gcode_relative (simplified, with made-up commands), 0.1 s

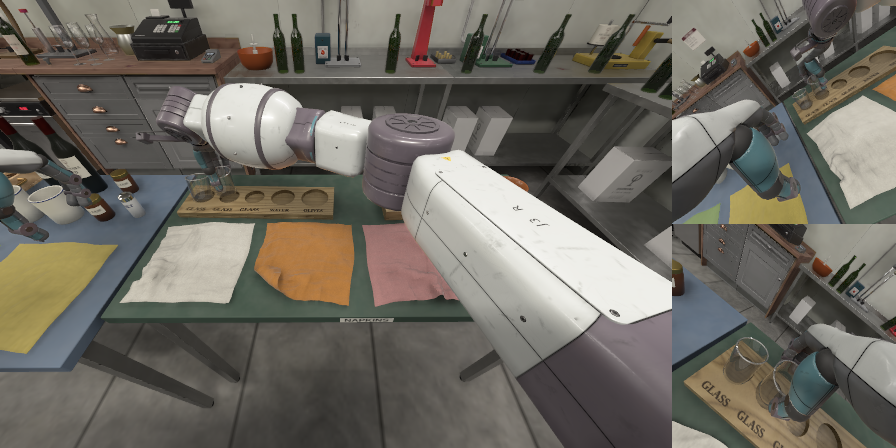R 836 347 914, -1 0 -100, 98 18 -1, 54, tips 23 18 153, 34 92 154, 9 92 154. L 564 531 1019, 0 0 -100, -100 0 0, 72, tips 22 -12 153, 34 -104 155, 9 -104 155. Base. Head 0 46. Camera 233 2 1334, 70 0 -72, 0 -100 0

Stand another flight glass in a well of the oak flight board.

T1 G91 G1 X0.0 Y0.0 Z0.0 A0.0 B0.0 C0.0 S39.2
T1 M100 (thumb) -1.8 -0.2 0.2
T2 G91 G1 X0.0 Y0.0 Z0.0 A0.0 B0.0 C0.0 S71.7
